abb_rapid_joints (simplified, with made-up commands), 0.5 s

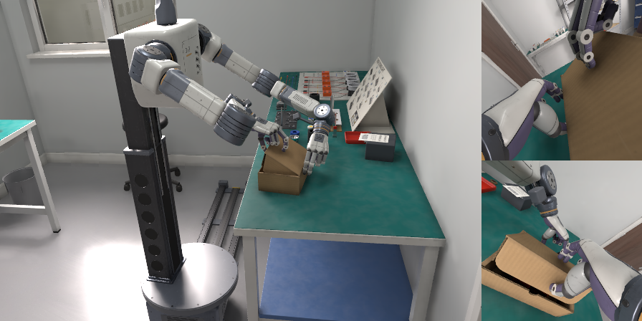R joints 65 20 -108 124 8 -104 112, 423 -17 131, 26 -2 -97, 96 -8 26, 55, tips 15 10 124, 24 80 126, 7 80 125, -10 40 66, -21 39 60. L joints 51 17 -66 58 105 -61 -66, 542 -16 55, -20 -24 -95, -6 97 -23, 51, tips 13 -14 124, 23 -80 126, 6 -80 125, -10 -41 66, -22 -39 60. Torso joints 788. Base. Camera 665 -1367 764, -24 86 -44, 97 24 -6
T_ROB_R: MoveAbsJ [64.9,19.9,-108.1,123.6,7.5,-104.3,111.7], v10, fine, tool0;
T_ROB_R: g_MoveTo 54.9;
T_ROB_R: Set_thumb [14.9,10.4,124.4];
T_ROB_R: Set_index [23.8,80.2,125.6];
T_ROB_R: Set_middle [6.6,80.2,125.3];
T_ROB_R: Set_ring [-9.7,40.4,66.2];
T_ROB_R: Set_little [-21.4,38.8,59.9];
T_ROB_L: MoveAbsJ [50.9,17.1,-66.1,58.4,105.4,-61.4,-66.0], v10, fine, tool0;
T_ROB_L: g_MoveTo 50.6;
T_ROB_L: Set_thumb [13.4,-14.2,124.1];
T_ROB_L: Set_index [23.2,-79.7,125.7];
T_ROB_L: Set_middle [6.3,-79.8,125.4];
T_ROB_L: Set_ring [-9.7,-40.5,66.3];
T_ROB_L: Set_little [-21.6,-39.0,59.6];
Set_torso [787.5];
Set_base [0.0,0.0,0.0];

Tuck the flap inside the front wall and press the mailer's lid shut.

T_ROB_R: MoveAbsJ [61.6,15.5,-117.9,119.6,-7.8,-111.0,117.2], v80, fine, tool0;
T_ROB_R: g_MoveTo 37.3;
T_ROB_R: Set_thumb [15.9,18.7,124.4];
T_ROB_R: Set_index [23.8,80.4,125.6];
T_ROB_R: Set_middle [6.6,80.4,125.3];
T_ROB_R: Set_ring [-9.7,40.4,65.9];
T_ROB_R: Set_little [-21.2,38.8,59.9];
T_ROB_L: MoveAbsJ [50.9,17.1,-66.1,58.6,105.4,-61.4,-65.8], v10, fine, tool0;
T_ROB_L: g_MoveTo 51.8;
T_ROB_L: Set_thumb [17.6,-13.1,124.6];
T_ROB_L: Set_index [23.8,-79.9,125.0];
T_ROB_L: Set_middle [6.3,-80.1,125.6];
T_ROB_L: Set_ring [-9.7,-40.6,66.2];
T_ROB_L: Set_little [-20.8,-39.5,59.1];
Set_torso [786.5];
